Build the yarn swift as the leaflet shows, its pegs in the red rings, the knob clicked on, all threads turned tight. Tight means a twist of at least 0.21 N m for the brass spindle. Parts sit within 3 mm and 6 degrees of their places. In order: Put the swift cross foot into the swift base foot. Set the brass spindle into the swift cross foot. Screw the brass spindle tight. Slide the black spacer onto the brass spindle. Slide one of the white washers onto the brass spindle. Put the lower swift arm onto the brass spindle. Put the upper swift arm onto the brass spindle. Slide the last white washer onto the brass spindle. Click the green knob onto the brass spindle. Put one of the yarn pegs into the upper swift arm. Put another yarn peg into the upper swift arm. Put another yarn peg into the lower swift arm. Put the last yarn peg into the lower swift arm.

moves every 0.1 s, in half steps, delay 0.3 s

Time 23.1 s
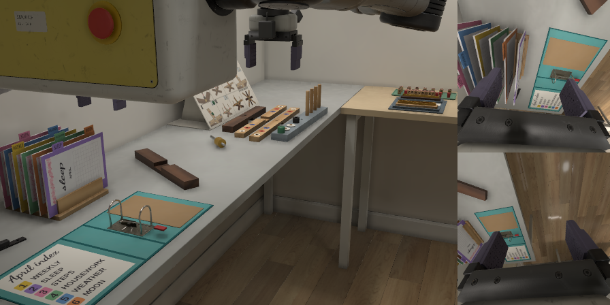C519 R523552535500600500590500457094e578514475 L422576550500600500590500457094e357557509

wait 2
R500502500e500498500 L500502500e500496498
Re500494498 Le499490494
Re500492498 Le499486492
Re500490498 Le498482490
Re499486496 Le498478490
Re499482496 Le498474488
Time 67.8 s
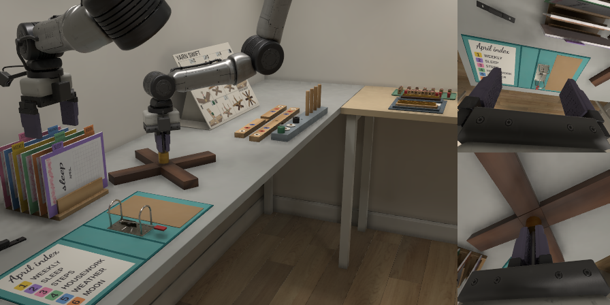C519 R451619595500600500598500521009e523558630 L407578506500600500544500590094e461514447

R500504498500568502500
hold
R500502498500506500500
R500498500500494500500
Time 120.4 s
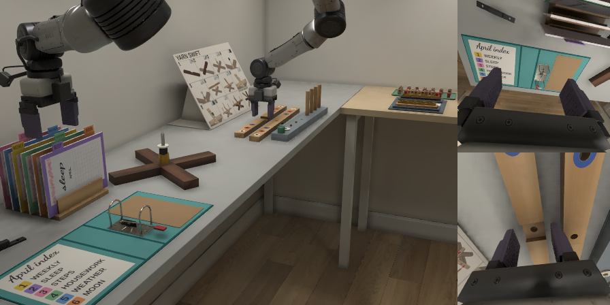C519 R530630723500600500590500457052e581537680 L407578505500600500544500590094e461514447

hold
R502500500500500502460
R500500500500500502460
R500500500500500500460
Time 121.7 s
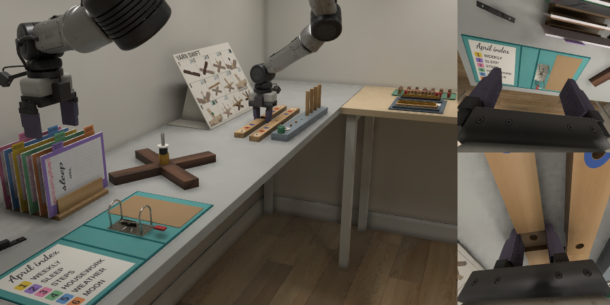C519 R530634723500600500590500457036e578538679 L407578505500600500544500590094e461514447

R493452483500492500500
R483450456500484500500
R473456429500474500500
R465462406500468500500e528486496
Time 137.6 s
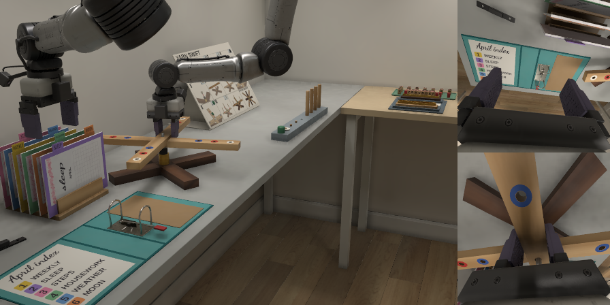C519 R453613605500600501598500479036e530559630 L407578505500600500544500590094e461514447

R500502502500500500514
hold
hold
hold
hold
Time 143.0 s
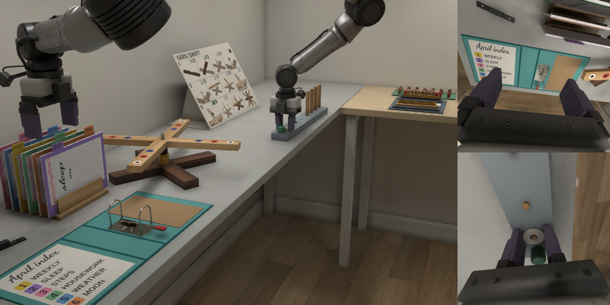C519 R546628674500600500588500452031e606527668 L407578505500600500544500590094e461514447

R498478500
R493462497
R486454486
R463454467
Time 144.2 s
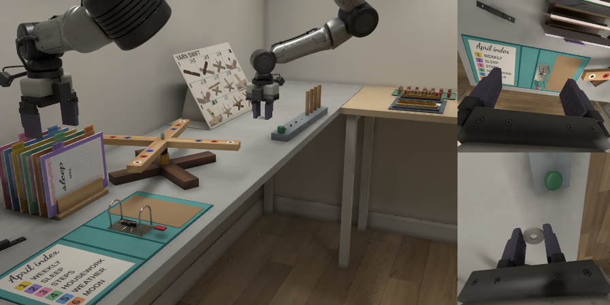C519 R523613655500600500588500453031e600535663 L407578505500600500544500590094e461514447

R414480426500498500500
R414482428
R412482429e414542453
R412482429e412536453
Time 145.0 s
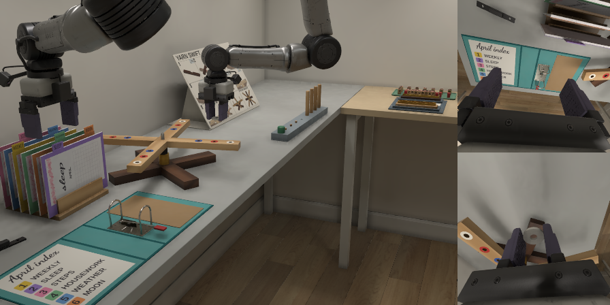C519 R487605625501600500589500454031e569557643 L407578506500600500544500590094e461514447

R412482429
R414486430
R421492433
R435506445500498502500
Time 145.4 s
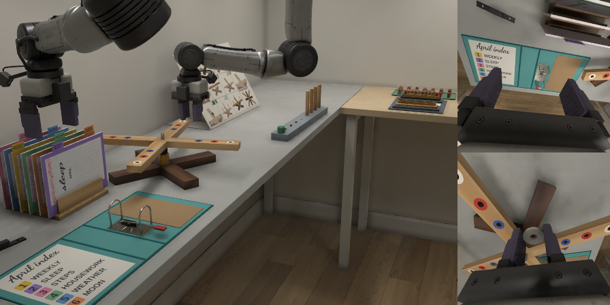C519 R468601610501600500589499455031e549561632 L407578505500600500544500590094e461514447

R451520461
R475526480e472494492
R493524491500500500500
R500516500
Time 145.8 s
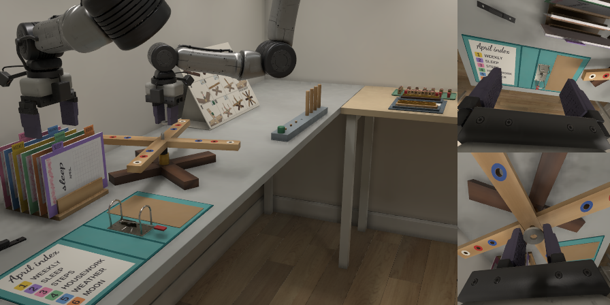C519 R453600597500600500589500455031e532560622 L406578505500600500544500590094e461514447

hold
hold
hold
R502504500
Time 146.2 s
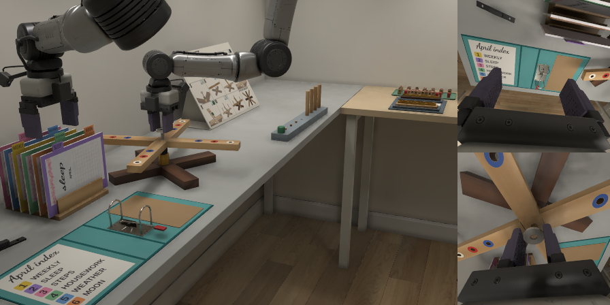C519 R451605595500600500589500455031e528559620 L407578505500600500544500590094e461514447

R502512500
R502520500
R500522500
R500522500
R500518500
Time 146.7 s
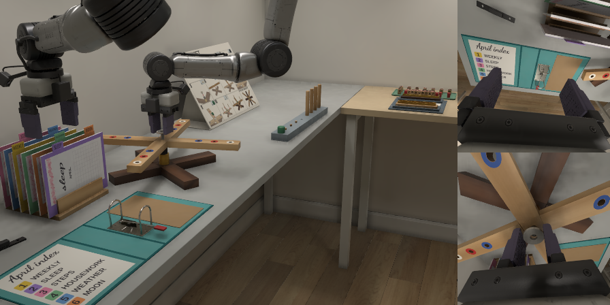C519 R451606595500600500589500455031e529559620 L407578505500600500544500590094e461514447

R500512500
hold
hold
hold
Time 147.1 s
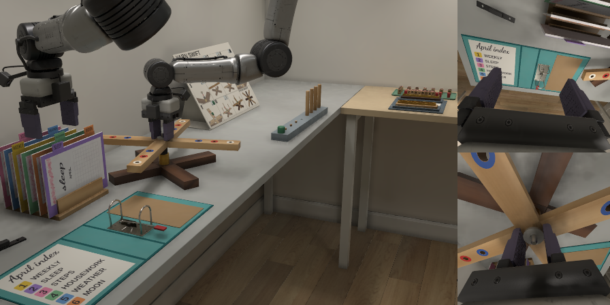C519 R451610595500600500589500455031e529559620 L407578505500600500544500590094e461514447

R500500500500500500516
hold
hold
hold
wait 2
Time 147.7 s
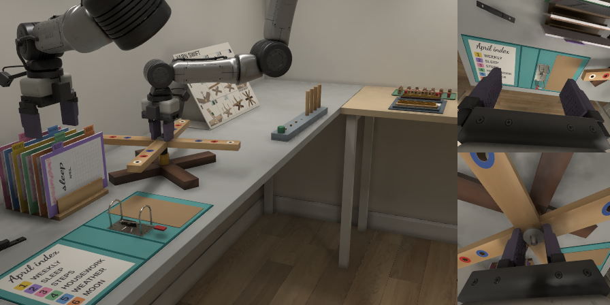C519 R451610595500600500589500455031e529559620 L407578505500600500544500590094e461514447

hold
hold
R500494500
R500484500
R502470502
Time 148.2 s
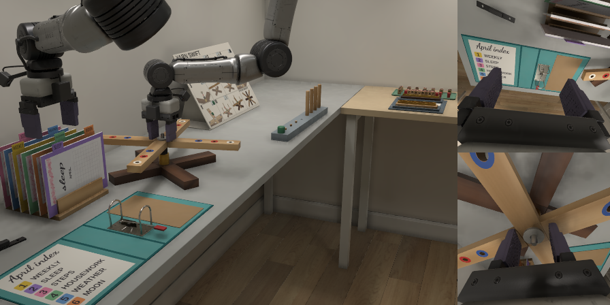C519 R451610595500600500589500455047e529559620 L407578505500600500544500590094e461514447

R509458507
R525460520500500500494
R551472541e550510535
R574488557e574510549
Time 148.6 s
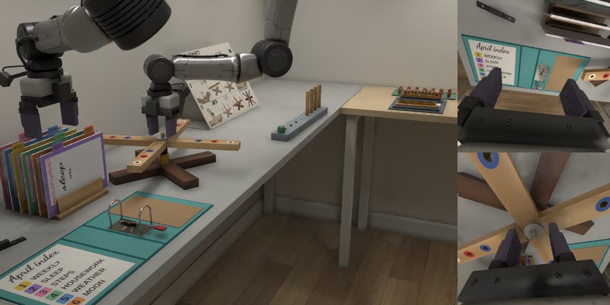C519 R451606595500600500589500455047e529559620 L407578505500600500544500590094e461514447

R587500567500502500500e589506553
R592508571e597500554
R594510572e598494556
R592510573e597486554
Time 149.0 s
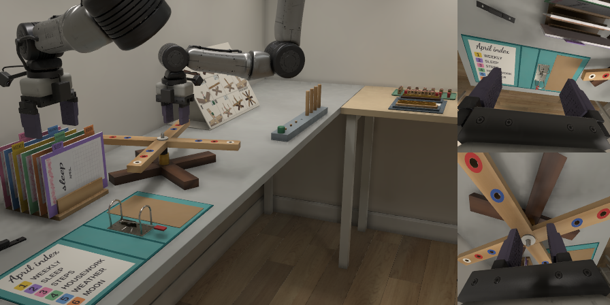C519 R463601604500600500589500455041e539561626 L407578506500600500544500590094e461514447

R592512573e597480554
R592512573e595472554
R592510573500502500500e593466554
R592510573e592458555
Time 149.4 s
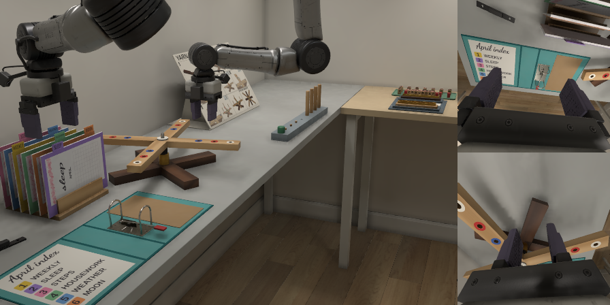C519 R482603619500600500589500454041e559559637 L407578505500600500544500590094e461514447

R592512573e589450553
R592510573e585444552
R592510571500502498500e581438552
R592510571e577432551
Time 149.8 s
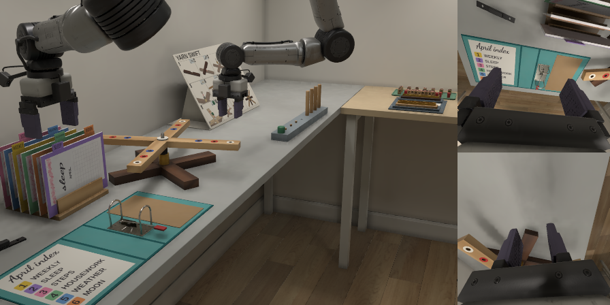C519 R502605635500600500589500454041e579552649 L407578505500600500544500590094e461514447

R592510573e571426550
R592514571e564424547
R588518569e555428542
R576524559e539442530
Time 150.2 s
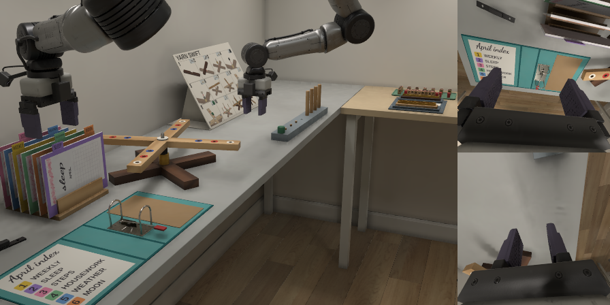C519 R521607650500600499588500453041e597539660 L407578505500600500544500590094e461514447

R560534547500502500500e523462519
R539538530e509484507
R518534513e500504498
R504522501
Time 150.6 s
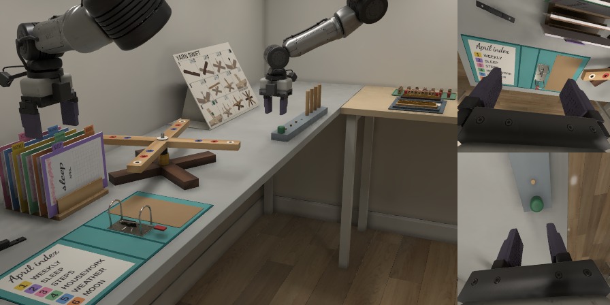C519 R538611663500600500588500453041e608525668 L407578506500600500544500590094e461514447

R500510498
R500502500
hold
hold
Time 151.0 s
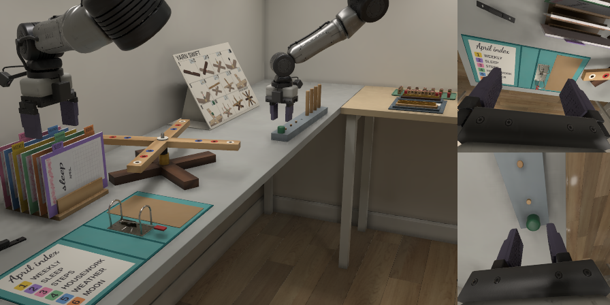C519 R542617666500600499588500452041e609524669 L406578505500600500544500590094e461514447

R500508500
R500520500
R498536500502498500500
R498546500
R500540500
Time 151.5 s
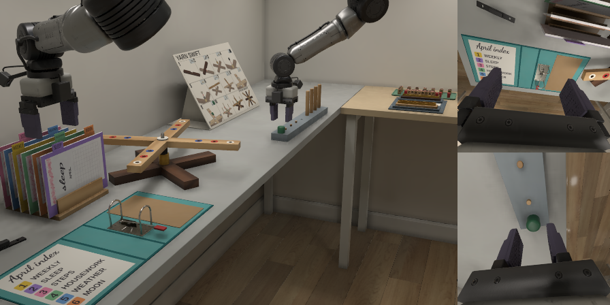C519 R542618666500600500588500452041e608524668 L407578505500600500544500590094e461514447

R500528500
hold
R500504500
hold
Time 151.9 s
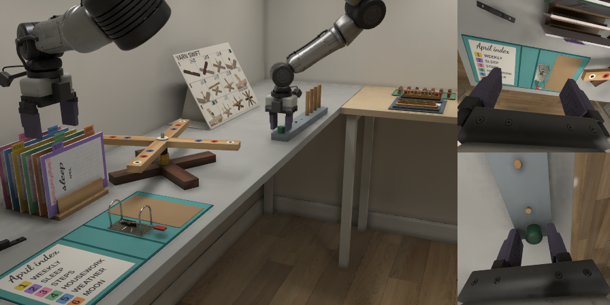C519 R542626666500600500588500453041e606529665 L407578505500600500544500590094e461514447

R500500500500500500460
R500500500
hold
hold
hold
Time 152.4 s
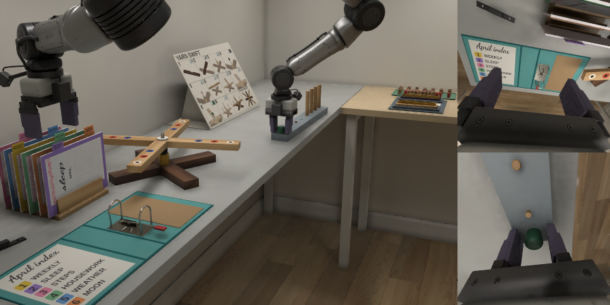C519 R542628666500600500588500453041e605530665 L407578505500600500544500590094e461514447

hold
R500494500
R500484500
R497468496
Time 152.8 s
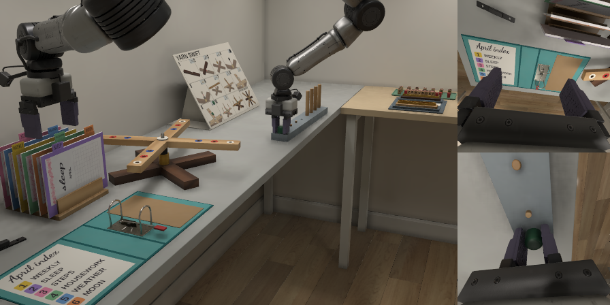C519 R542628666500600500588500453025e605530665 L407578505500600500544500590094e461514447

R491454491e510480513
R470450478e501494508
R445456460e487518492
R424464439e470544474
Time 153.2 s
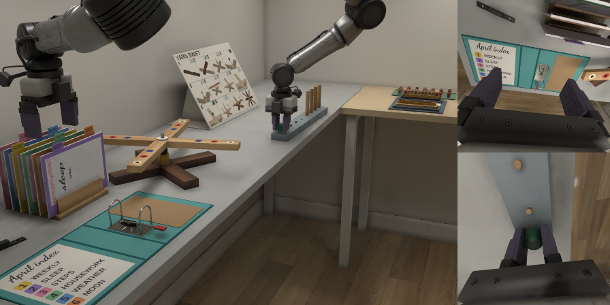C519 R541624666500600500588500453025e606529665 L407578505500600500544500590094e461514447

R412470431
R410476429
R410478429500498500500
R408480429e430562456
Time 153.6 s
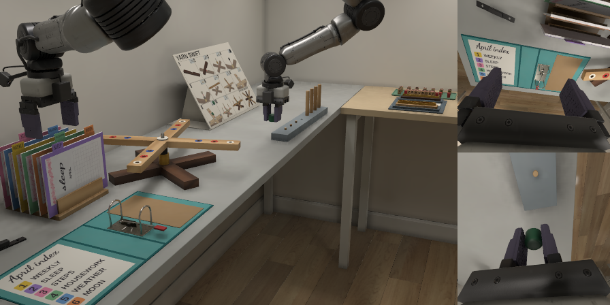C519 R532615658500600500588500453025e604531664 L407578505500600500544500590094e461514447

R408480429e423558457
R408480429e420552454
R410478427e415548450
R408478427498498500500
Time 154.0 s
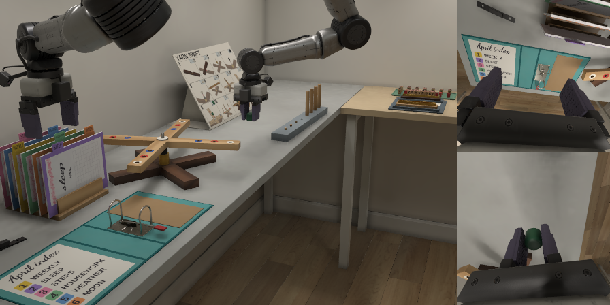C519 R513610643500600501589500454025e591545654 L407578505500600500544500590094e461514447

R410480429
R410478429
R410478429e405522448
R408478429e403516452
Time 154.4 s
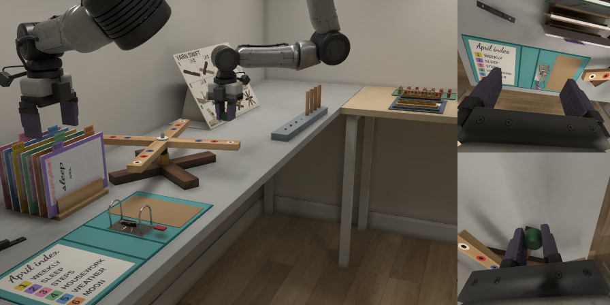C519 R493606628500600500589500454025e573555644 L407578505500600500544500590094e461514447

R408480429500498502500e403510450
R412482429e407502448
R414486430e409496449
R422496441500500500500e418492456
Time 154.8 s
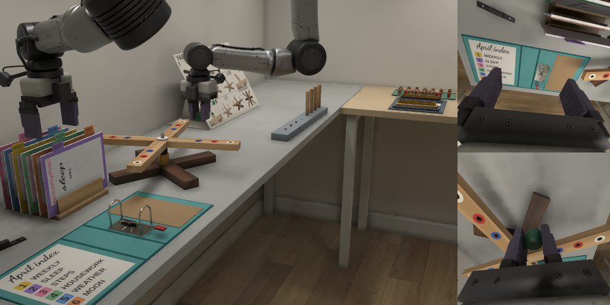C519 R474601613500600500589500455025e553560633 L407578505500600500544500590094e461514447

R438510451
R461522468
R483526484
R496522499
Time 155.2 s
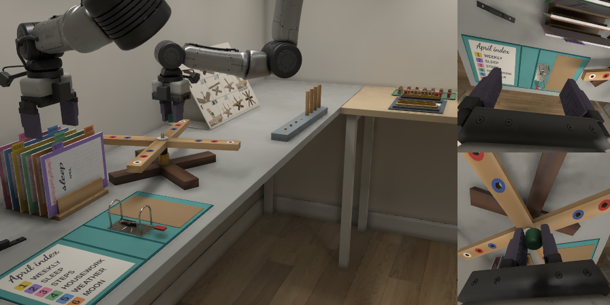C519 R456599599500600500589500455025e534560623 L406578505500600500544500590094e461514447

hold
hold
hold
hold
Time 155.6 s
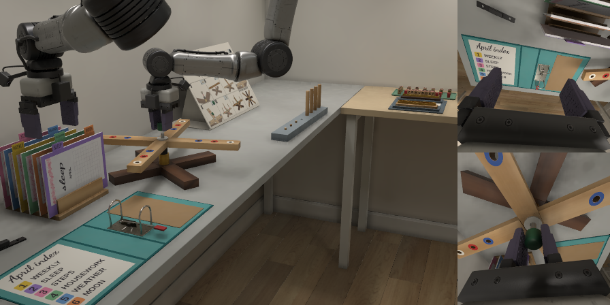C519 R451603595500600500590500455025e529559619 L407578505500600500544500590094e461514447

R502506500
R502512500
R500518500
R500518500
R500520500
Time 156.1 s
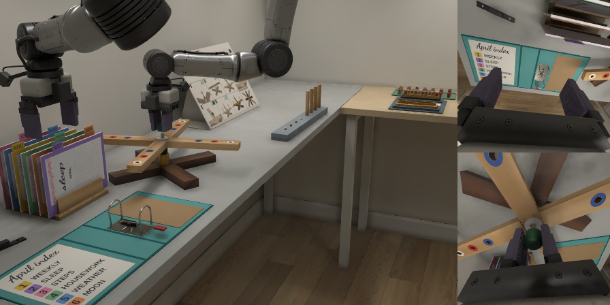C519 R451604595500600500590500455025e529559619 L407578505500600500544500590094e461514447

R500520500
R500518500
R500518500
hold
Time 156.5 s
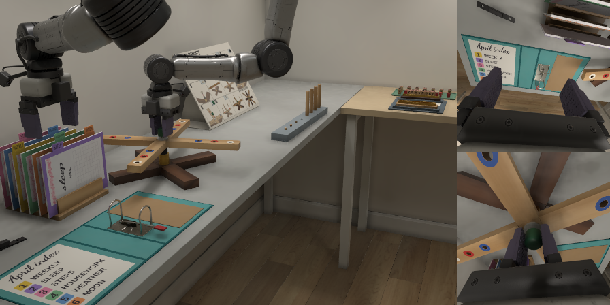C519 R451608595500600500590500455025e529559619 L407578505500600500544500590094e461514447

hold
R500512500
R500504500
R500500500
R500494500
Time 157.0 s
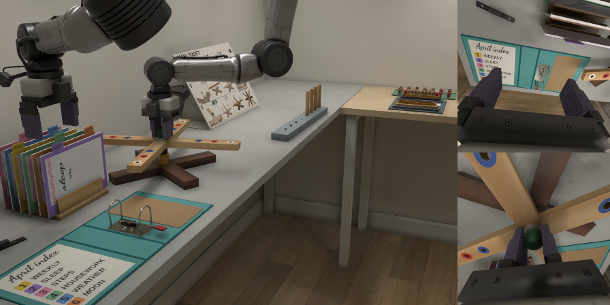C519 R451609595500600500590500455025e529559619 L407578506500600500544500590094e461514447

hold
hold
hold
R500494500500500500514
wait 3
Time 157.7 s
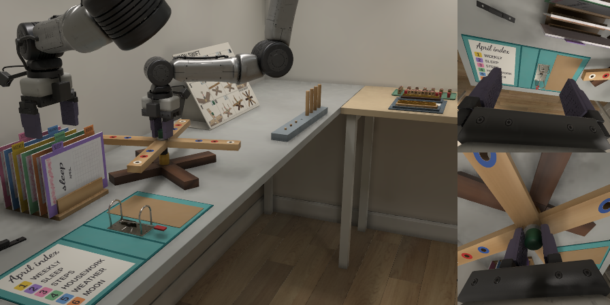C519 R451609595500600500590500455025e529559619 L407578505500600500544500590094e461514447

hold
hold
R500496500e497500507
R500484500
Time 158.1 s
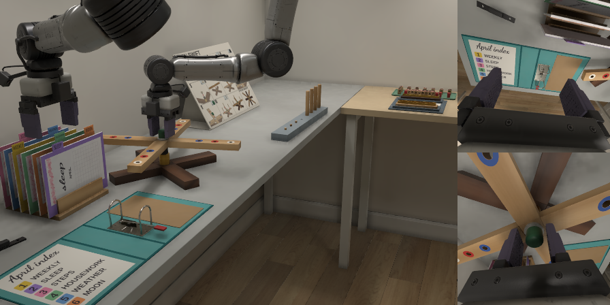C519 R451608595500600500589500455039e529559619 L406578505500600500544500590094e461514447

R503470504
R509458507
R522458525500500500491
R544466548
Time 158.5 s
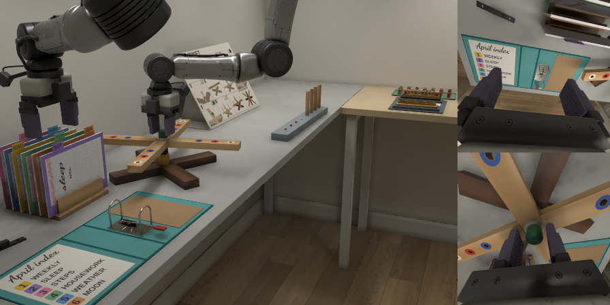C519 R451605595500600500590500455039e529559620 L407578506500600500544500590094e461514447

R563478567e563510551
R575488577e576506559
R578496585e582502560
R582500584e586496559
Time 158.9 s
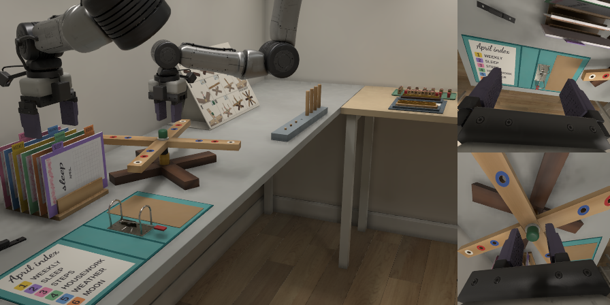C519 R458597602500600500589500455033e534560622 L406578505500600500544500590094e461514447

R582500584e586490559
R580498585e586482557
R580498585e586476557
R580500585500502500500e586470557
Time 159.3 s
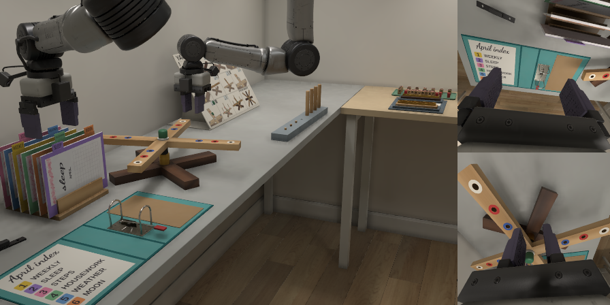C519 R474596619500600500590500455030e551560635 L407578505500600500544500590094e461514447

R580500585e586464557
R580500585e584458556
R580498585e581450554
R580498585e579444552
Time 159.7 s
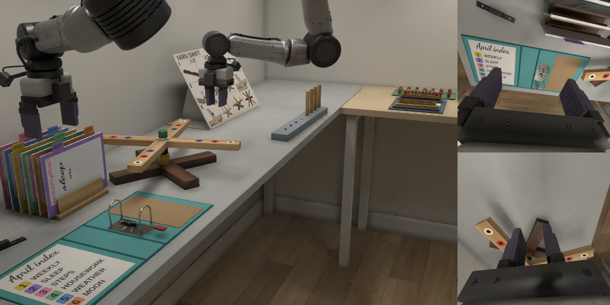C519 R491596637499600500589500455030e570556647 L407578505500600500544500590094e461514447

R580498585e577438551
R580498585e572434547
R580498585e568428544
R580500585500502498500e563424541
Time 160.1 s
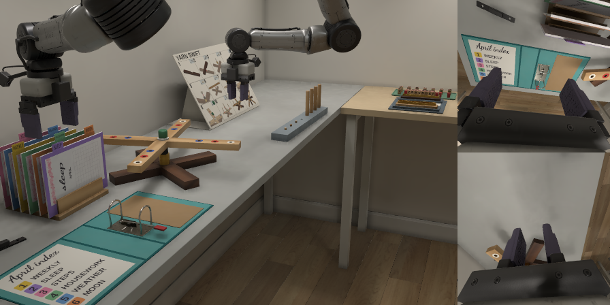C519 R508596654499600500589500455030e587545659 L407578505500600500544500590094e461514447

R580500585e558422537
R580498585e554424532
R580498585e549424529
R580498583e542428524
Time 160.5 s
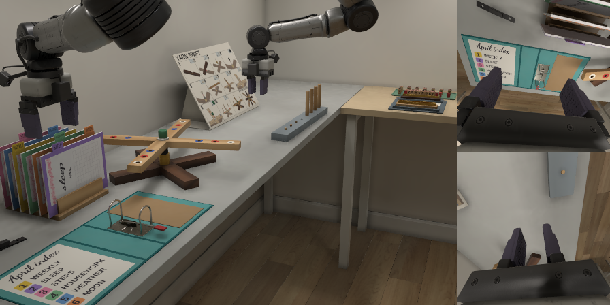C519 R524595672500600499589500454030e602530668 L407578505500600500544500590094e461514447

R580498583e535432519
R580500585502502500500e531438515
R580498585
R580498585e521466495
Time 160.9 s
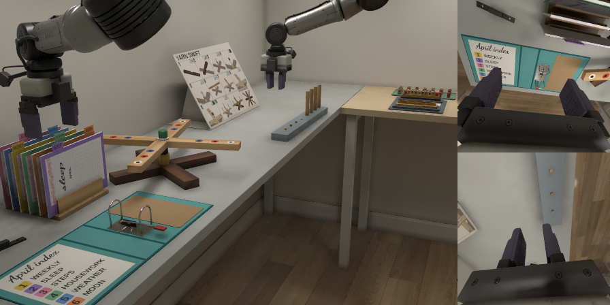C519 R541595690500600499589500454030e612515674 L406578505500600500544500590094e461514447

R578500583e519502469
R575506579e513534451
R567518568e502542461
R551528553e492530485
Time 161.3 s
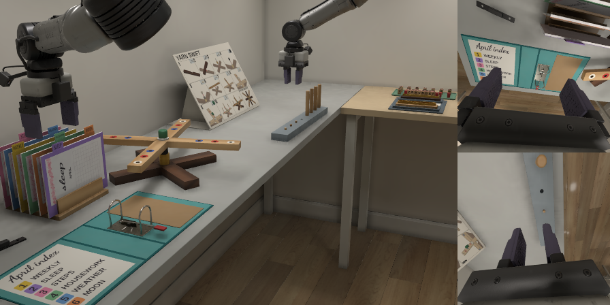C519 R558594708500600500588500453030e618504676 L407578506500600500544500590094e461514447

R532534534
R514532514
R502524502
hold
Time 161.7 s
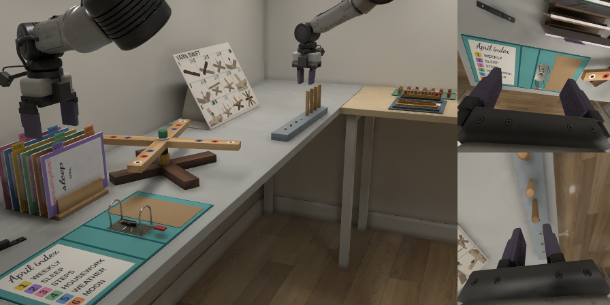C519 R571598721500600500588500453030e619510669 L407578505500600500544500590094e461514447

hold
hold
R500508500
R502520500
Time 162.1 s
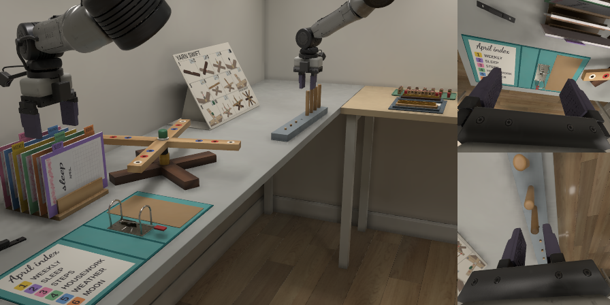C519 R571602722500600500588500453030e617512670 L407578505500600500544500590094e461514447

R502538498
R502552498500502500500
R500558498
R500556498
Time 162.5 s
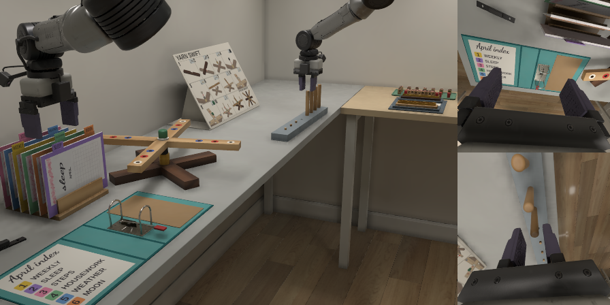C519 R572605722500600500588500453030e616513670 L407578505500600500544500590094e461514447

R500544500
R500528500
hold
hold
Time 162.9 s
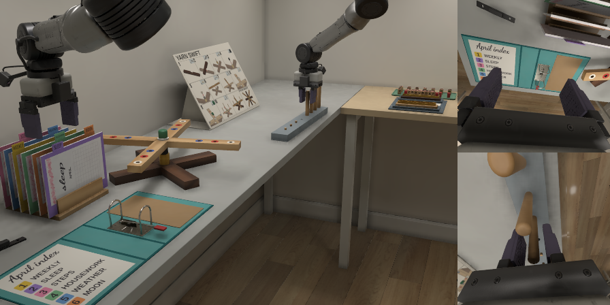C519 R572617722500600500588500452030e611521669 L407578505500600500544500590094e461514447

R500500500
R500500500500500500470
hold
hold
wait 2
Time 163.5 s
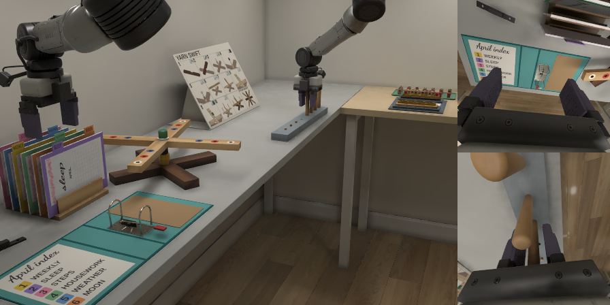C519 R572619722500600500588500452030e609523669 L407578505500600500544500590094e461514447

hold
hold
hold
Re500486516
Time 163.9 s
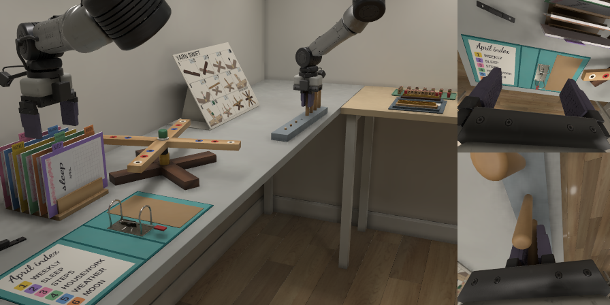C519 R572619722500600500588500452013e609523669 L407578505500600500544500590094e461514447

Re502468536
Re500456551
Re496452555
Re491454556
Re486456553
